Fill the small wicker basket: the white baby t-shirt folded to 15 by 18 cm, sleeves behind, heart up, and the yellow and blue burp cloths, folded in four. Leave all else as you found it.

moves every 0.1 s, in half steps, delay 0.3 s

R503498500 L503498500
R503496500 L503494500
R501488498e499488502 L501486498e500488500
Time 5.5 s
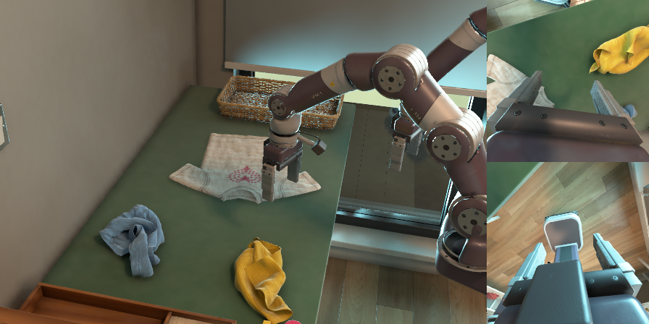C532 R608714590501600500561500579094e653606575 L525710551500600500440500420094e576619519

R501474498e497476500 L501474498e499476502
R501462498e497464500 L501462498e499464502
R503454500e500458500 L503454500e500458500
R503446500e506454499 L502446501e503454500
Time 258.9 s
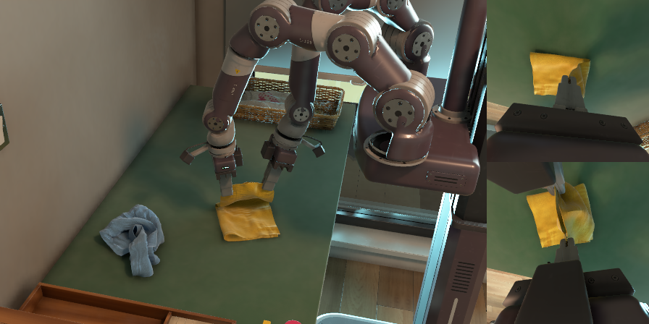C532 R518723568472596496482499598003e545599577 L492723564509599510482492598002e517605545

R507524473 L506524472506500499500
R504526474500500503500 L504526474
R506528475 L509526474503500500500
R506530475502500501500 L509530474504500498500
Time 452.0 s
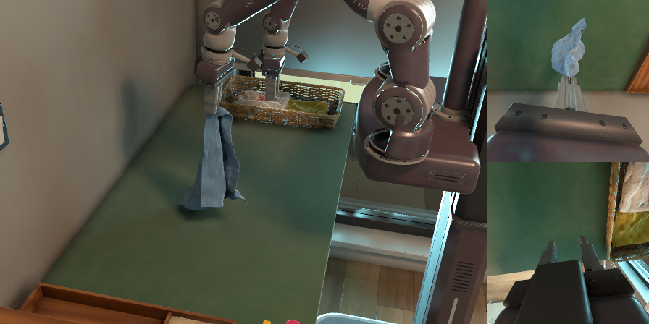C532 R524702660500600500523500597046e552583642 L484666569491599504458500409002e543577538

Re501500498 L536488556501508498500e510492524
L535490557503508500500e508490526
Re498500499 L535492557503508500500e506494526
L533494556503508500500
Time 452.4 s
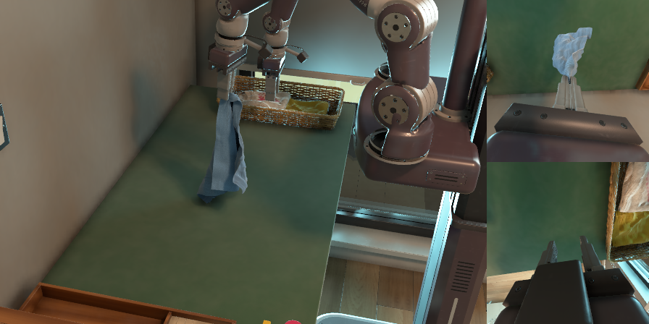C532 R524702660500600500523500597046e552583642 L491663582492599505452501412002e546576542

L527496544503508500500
L519496531
L511498515
L504498501500502500500
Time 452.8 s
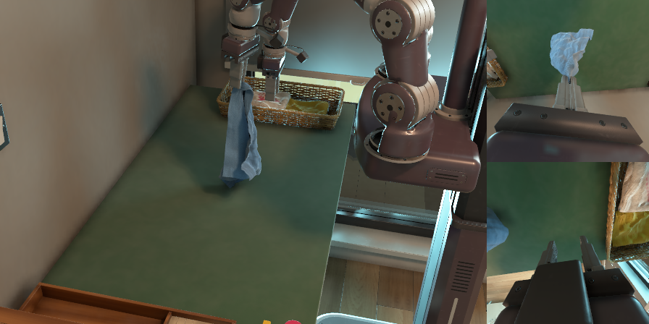C532 R524702660500600500523499597046e552583642 L498662594492599507447502415002e548574548

hold
L502498497
hold
hold
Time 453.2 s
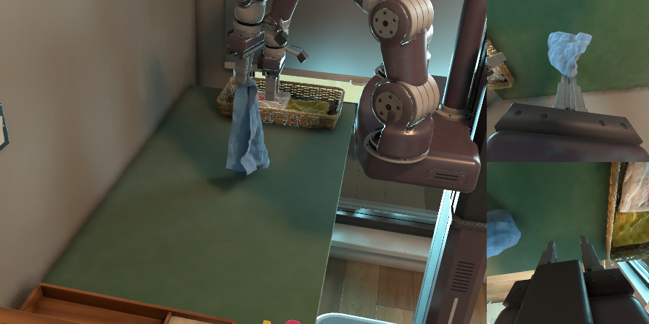C532 R524702660500600500523500597046e552583642 L501661599493599507445502416002e549575550

hold
L501500496
hold
hold
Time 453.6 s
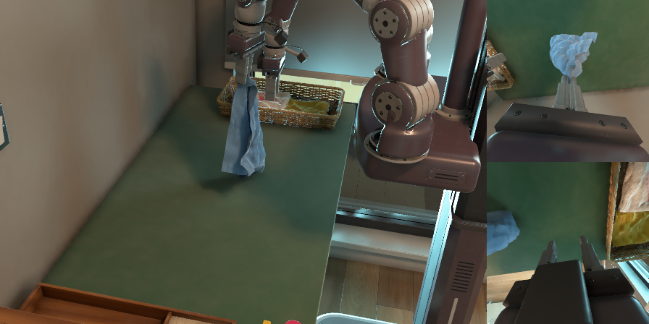C532 R524702660500600500523500597046e552583642 L501661599493599507445502417002e549575550

hold
hold
hold
hold
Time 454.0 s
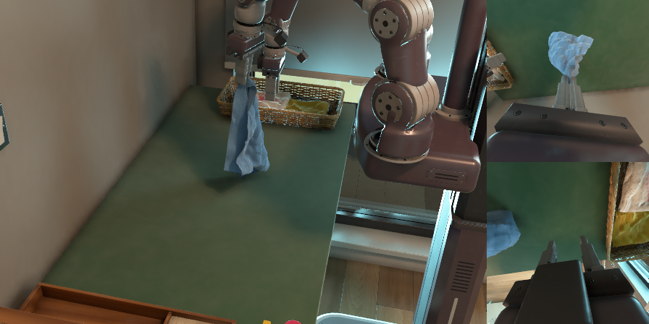C532 R524702660500600500523500597046e552583642 L501662599493599507445502417002e549575550

hold
hold
hold
hold
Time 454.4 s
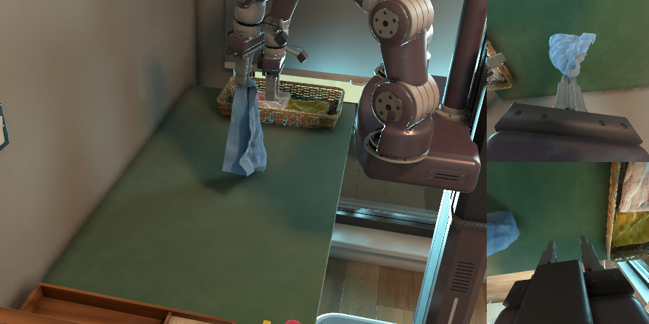C532 R524702660500600500523500597046e552583642 L501662599493599507445502417002e549575550

hold
hold
hold
hold
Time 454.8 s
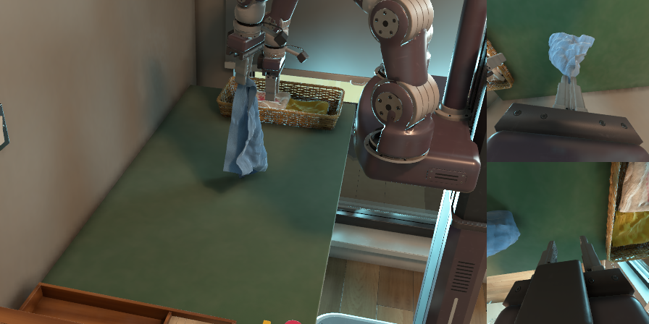C532 R524702660500600500523500597046e552583642 L501662599493599507445502417002e549575550

hold
hold
hold
hold
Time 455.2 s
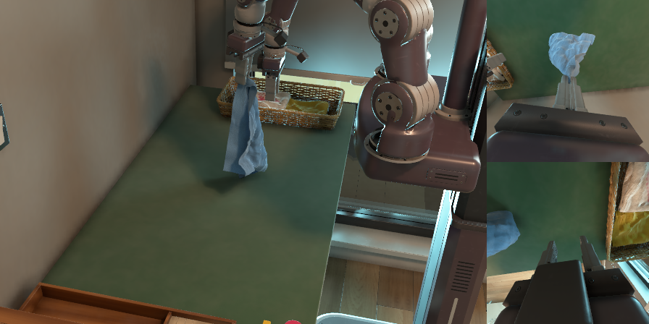C532 R524702660500600500523500597046e552583642 L501662599493599507445502417002e549575550

hold
hold
hold
hold
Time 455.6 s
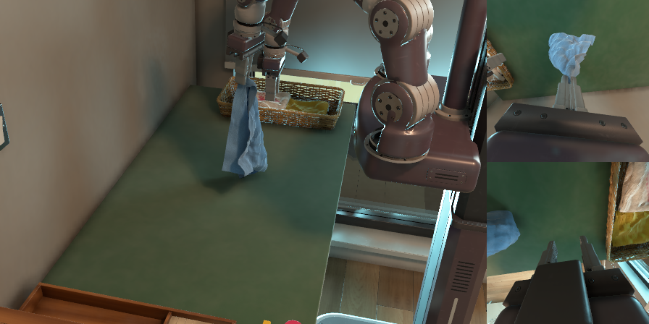C532 R524702660500600500523500597046e552583642 L501662599493599507445502417002e549575550

hold
R498496496500498503500 L500496493501490498500
R495496494502496504500 L499496492501480498500
R491496491505494506500 L498496489503474500500
R489496492506492509500 L497496488503468500500
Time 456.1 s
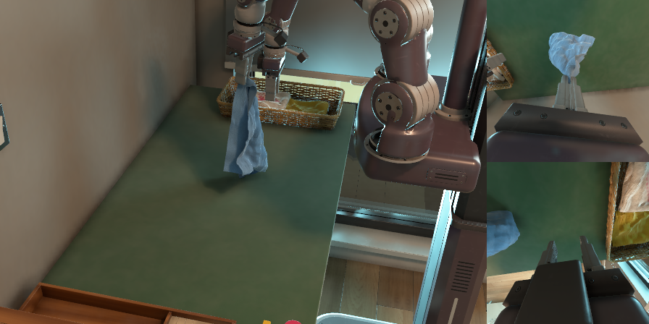C532 R524702660500600500523500597046e552583642 L501662599493599507445502417002e549575550

R489496492506492509500 L495496486504464498500
R489496492506492509500 L495496486504464498500
R490498490506492509500 L495496486504464498500
R490496490506492509500 L497496488504464498500
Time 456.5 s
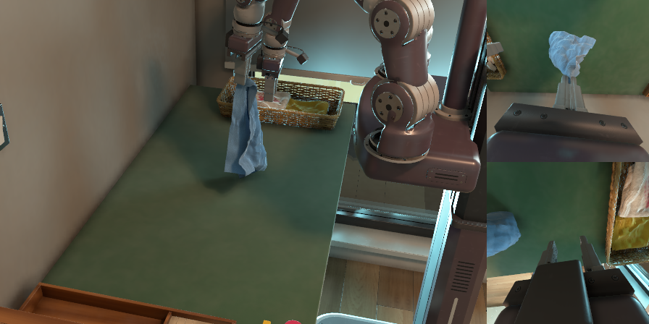C532 R522702659496600503519498598046e552582640 L500661597492599507462504408002e549574549

R487496491506492509500 L497496488502464497500
R487496491506490509500 L495496486502464497500
R490496490504490508500 L495496486503464500500
R490496490504492508500 L495496486503464500500
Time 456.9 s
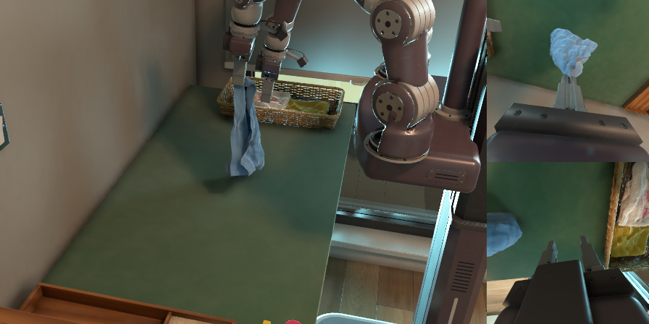C532 R519702658490599506514495599046e552581638 L498661595492599508484507401002e549574547

R487496491506492509500 L497496488504464498500
R487496491506492509500 L497496488504464498500
R488496489506492509500 L495496486504464498500
R490496490506492509500 L495496486504464498500
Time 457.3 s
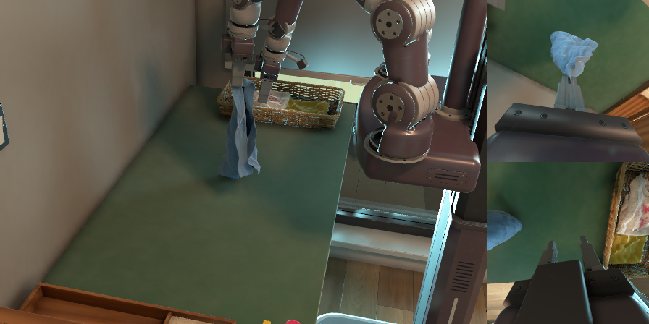C532 R516701656483598509507492599046e552581637 L497660592491599507515509401002e548573546

R489496492506492509500 L497494488504466498500
R487496491506492509500 L497496488504466498500
R488496489506492509500 L497496488504464498500
R490496490506492509500 L495496486501464498500
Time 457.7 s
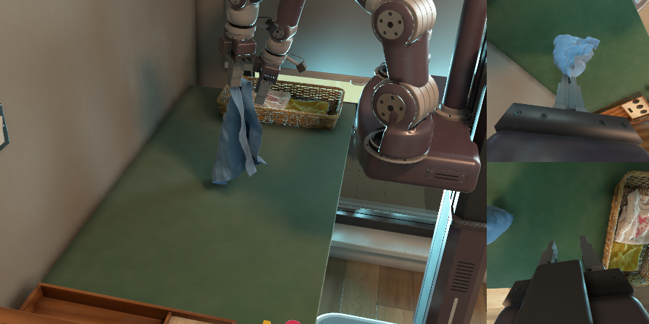C532 R513701654476596512502488599046e552581635 L495660590491599508541511409002e548573545

R489496492506492509500 L494496488501464498500
R489496492507492507500 L494496488504464498500
R488496489509488509500 L497496488504466498500
R488496486510482510500 L498496489504470498500
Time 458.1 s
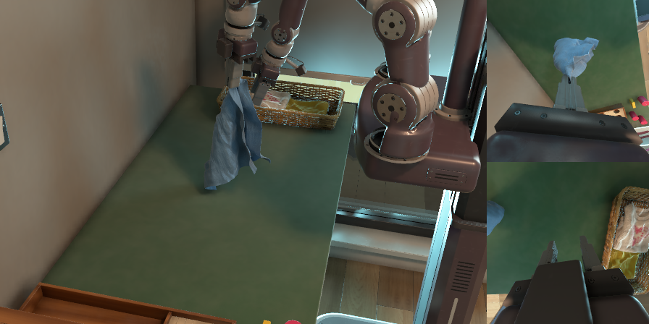C532 R510700653468594515497483599046e551581633 L494659588491599508563512423002e548572544

R486496482515478511500 L497496490503472500500
R484496478518474513500 L497496490503474500500
R483496475518470513500 L497496490503474500500
R484496474518470513500 L497498490503474500500
